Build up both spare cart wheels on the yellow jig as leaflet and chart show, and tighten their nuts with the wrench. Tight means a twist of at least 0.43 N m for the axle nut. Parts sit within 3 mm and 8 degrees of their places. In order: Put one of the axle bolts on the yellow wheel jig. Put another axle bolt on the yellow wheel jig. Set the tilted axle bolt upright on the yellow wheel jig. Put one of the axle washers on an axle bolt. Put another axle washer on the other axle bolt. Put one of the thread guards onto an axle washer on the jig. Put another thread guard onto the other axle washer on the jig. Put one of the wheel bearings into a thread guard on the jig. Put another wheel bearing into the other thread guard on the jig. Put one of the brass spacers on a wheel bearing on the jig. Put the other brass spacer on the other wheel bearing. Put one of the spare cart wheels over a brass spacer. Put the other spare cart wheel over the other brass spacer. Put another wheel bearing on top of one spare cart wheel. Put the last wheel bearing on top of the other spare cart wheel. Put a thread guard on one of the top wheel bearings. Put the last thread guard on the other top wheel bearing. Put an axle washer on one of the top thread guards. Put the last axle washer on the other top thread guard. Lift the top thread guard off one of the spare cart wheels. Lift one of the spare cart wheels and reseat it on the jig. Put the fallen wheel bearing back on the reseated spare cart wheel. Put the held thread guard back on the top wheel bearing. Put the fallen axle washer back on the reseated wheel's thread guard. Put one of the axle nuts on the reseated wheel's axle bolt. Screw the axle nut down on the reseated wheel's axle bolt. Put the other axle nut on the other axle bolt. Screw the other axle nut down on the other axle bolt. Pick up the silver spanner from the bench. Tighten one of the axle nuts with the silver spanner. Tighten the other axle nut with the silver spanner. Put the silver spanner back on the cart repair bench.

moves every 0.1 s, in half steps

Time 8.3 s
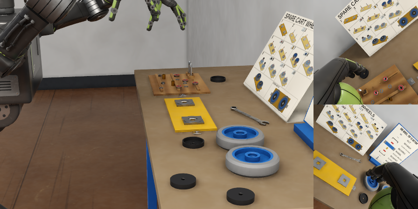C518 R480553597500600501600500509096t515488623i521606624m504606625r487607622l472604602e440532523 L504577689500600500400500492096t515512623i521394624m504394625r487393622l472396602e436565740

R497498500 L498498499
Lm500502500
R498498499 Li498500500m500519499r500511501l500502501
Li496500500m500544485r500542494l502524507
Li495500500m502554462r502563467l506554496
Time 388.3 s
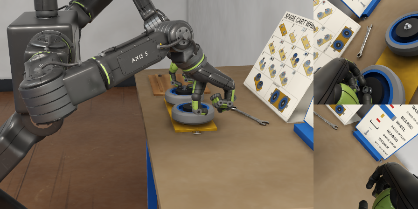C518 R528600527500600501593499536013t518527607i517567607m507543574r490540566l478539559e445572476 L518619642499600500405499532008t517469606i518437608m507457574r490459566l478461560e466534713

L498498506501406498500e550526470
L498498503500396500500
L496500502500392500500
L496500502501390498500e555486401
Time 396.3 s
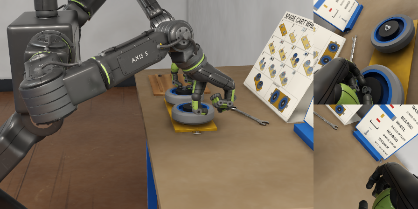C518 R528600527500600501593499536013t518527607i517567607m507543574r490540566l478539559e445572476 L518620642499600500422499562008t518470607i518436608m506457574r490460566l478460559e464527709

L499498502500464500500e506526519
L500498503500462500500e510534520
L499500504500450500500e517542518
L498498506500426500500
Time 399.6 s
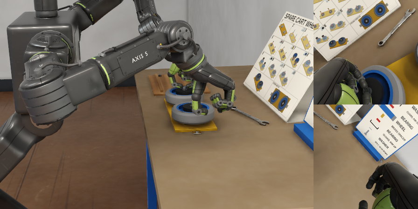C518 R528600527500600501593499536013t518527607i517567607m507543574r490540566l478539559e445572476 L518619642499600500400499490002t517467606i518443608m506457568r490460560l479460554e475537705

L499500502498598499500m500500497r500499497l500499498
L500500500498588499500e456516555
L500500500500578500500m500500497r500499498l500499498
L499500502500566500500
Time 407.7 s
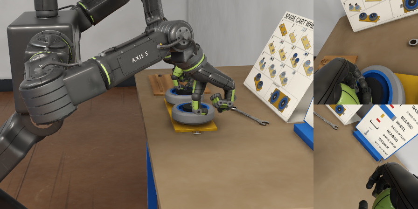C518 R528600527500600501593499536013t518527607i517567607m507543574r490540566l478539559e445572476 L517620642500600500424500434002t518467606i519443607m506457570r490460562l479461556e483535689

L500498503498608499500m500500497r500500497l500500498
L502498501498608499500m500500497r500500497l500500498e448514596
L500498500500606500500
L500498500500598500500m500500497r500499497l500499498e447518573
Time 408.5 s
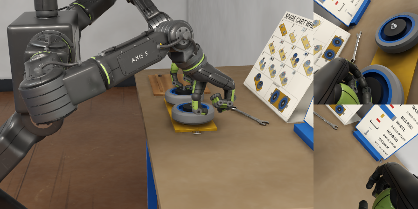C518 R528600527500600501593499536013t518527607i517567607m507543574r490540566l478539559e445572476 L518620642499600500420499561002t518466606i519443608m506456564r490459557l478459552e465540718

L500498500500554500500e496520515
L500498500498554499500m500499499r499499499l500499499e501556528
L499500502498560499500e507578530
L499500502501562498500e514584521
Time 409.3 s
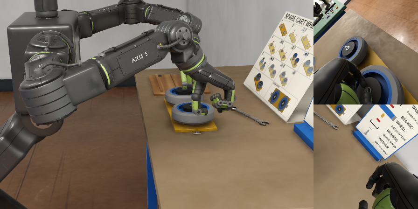C518 R528600527500600501593499535013t518527607i517567607m507543574r490540566l478539559e445573476 L518620641500600500514500599003t518466606i519443608m506455563r490458556l478458551e472566721

L496498499498608499500
L496498499500610500500e566512422
L494498501500610500500
L494498501501610498500e551486416
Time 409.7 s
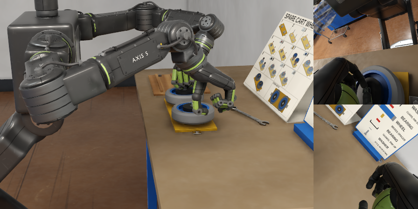C518 R528600527500600501593499536013t518527607i517567607m507543574r490540566l478539559e445572476 L517620640499600499582501557003t518466606i519443608m506455563r490458556l478458551e486570706

Re500500500 L496498502501610498500
L495498504501608498500e536474422
L495498504501608498500e523446427
L496498505501590498500e513440440
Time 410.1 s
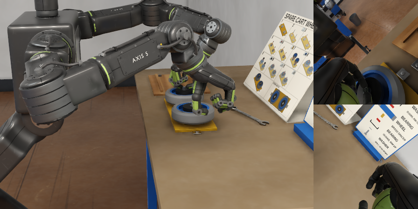C518 R528601527500600501593500536013t518527607i517567607m507543574r490540566l478539559e445572476 L517620641500600500598500480003t518466606i519443608m506455563r490458556l478458551e493563689

L498498503501566498500
L499498504500540500500
hold
hold
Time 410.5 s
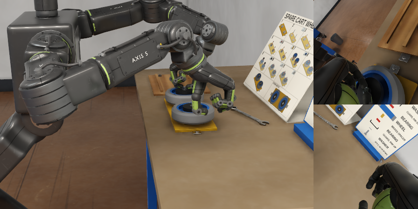C518 R528600527500600501593499536013t518527607i517567607m507543574r490540566l478539559e445572476 L517620641499600500590500457003t518466606i519443608m506455563r490458556l478458551e494559684

hold
L497498500501494498500t500496498i501505497r500499500
L499498502501486498500t500498499i500502499e497492500
L499498502500468500500t500501500i500499500r500501500
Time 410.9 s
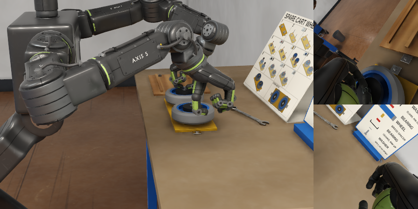C518 R528600526500600501593499536013t518527607i517567607m507543574r490540566l478539559e445572476 L517620641500600501594500465003t518466606i518442608m506455563r490457556l478458551e494558684

L499498502500448500500t500503500i500497500r500501500
L499498502498424499500t501505501i500496499e489506537
L499498502498404499500i500497500
L499498502500394500500t500501500i499497500m500501502r500500502l500501501e471502568
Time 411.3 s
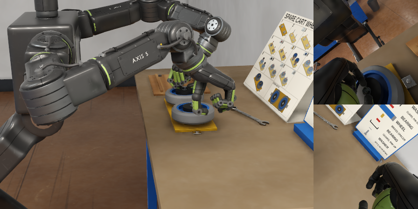C518 R528600527500600501593499536013t518527607i517567607m507543574r490540566l478539559e445573476 L517620641500600501597500525010t519471607i518438608m506455563r490458556l478458551e491559693

L502498501500392500500t499498499m500501506r500500504l500502504e462494574
L502496501498390499500m500502507r500503504l501502506
L499498502498390499500m500501507r500501506l501500504e444488581
L499498504498390499500m500500505l501500502e436476575
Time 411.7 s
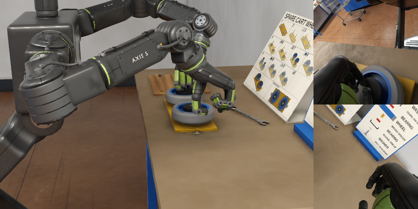C518 R528600527500600501593499536013t518527607i517567607m507543574r490540566l478539559e445572476 L518620641500600501546499589008t518469606i518437608m506457571r490460562l478460556e481558709

L499498504498392499500m500499504r500499503l500500502
L500498503498396499500m500500502r500500502e438458549
L499498502498402499500m500500501r500500502l500500502
L499496502498424499500e464438505
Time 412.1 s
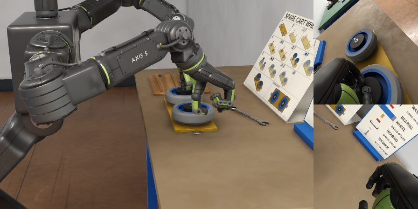C518 R528600527500600501593499536013t518527607i517567607m507543574r490540566l478539559e445572476 L518620641500600500473499596007t518469606i518437608m506457574r490460565l478460558e469548719

L497496500497450500500r500500501
L497498500500462500500l501501501
L499500502500466500500e491440468
L499498502500466500500
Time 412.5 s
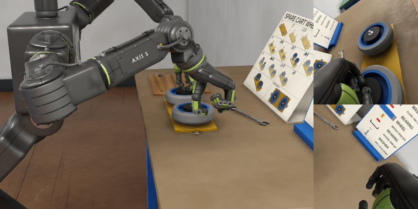C518 R528600527500600501593499536013t518527607i517567607m507543574r490540566l478539559e445572476 L518620642499600500446500584008t518469606i518437608m506457574r490460566l479461560e465536715

L498498503500466500500e494440458
L498498503500466500500e494466478
L498498503500466500500e497484488
R498498503 L498498503500464500500e499494494
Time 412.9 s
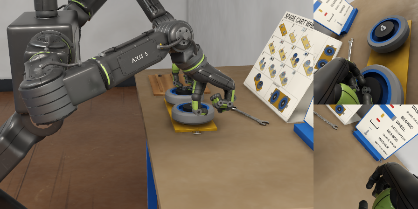C518 R528600527500600501593499536013t518527607i517567607m507543574r490540566l478539559e445572476 L518620642499600500427499568008t518469606i518437608m506457574r490460566l479461560e464528709

L498498503500464500500e501510508
L500498503500464500500e506528519
L499498504500464500500e509534522
L499498504500456500500e514538518
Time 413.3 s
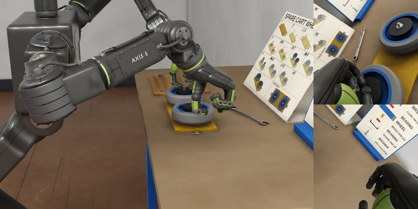C518 R528600527500600501593499536013t518527607i517567607m507543574r490540566l478539559e445572476 L518620642499600500411499545008t518469606i518437608m506457574r490460566l479461560e465532712

L499498504500432500500e528536499
L496500505500410500500e546528472
L498498503501398498500
L498498503501392498500
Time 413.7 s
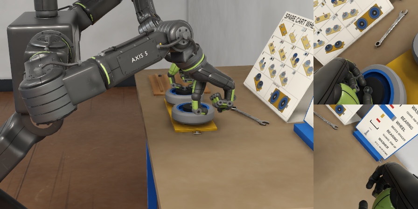C518 R528600527500600501593499536013t518527607i517567607m507543574r490540566l478539559e445572476 L518620643500600500402500479008t518469606i518437608m506457574r490460566l479461560e474537707

L496498502500390500500
L494500501502390501500
L496500502502390501500e543504413
L496500502502392501500
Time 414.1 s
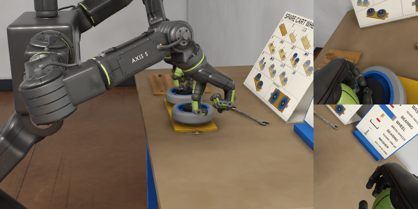C518 R528600526500600501593499536013t518527607i517567607m507543574r490540566l478539559e445572476 L517620643501600500449500414008t517469606i518437608m506457574r490460566l479461560e485538689

L494498501500392500500e528516436
L496500499500394500500e521510443
L496500499499412502500
L496500499499436502500e505492464
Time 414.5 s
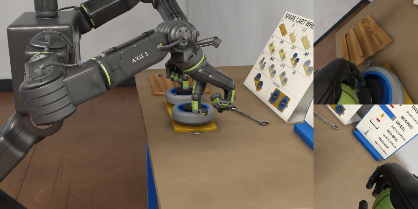C518 R528600526500600501593499536013t518527607i517567607m507543574r490540566l478539559e445572476 L517620642500600500517500401008t517469606i518437608m506457574r490460566l479461560e489540678

L497498500499466502500
hold
hold
L499498502500500500500
hold
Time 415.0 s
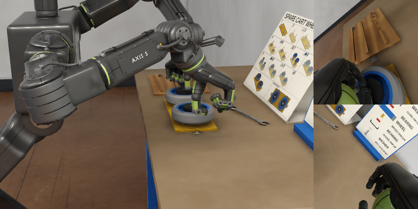C518 R528600527500600501593499536013t518527607i517567607m507543574r490540566l478539559e445572476 L517620642500600500526500403008t517469606i518437608m506457574r490460566l479461560e489539675

Li500505500
L497500500i501505500
L497498498498502499500i501505500
L498498499498508499500i501505500
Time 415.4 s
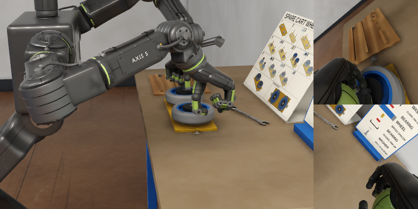C518 R528600527500600501593499536013t518527607i517567607m507543574r490540566l478539559e445572476 L517620642500600500526500403005t517469606i519441608m506457574r490460566l479461560e489539675

L499498502500514500500i500505500
L498498503500530500500t500498500i500501499e493488500
L498498503500550500500t500495498i500502497m500500498r500500498l500499498
L499498502500576500500t500493497i501504496m500500497r500500497l501500497
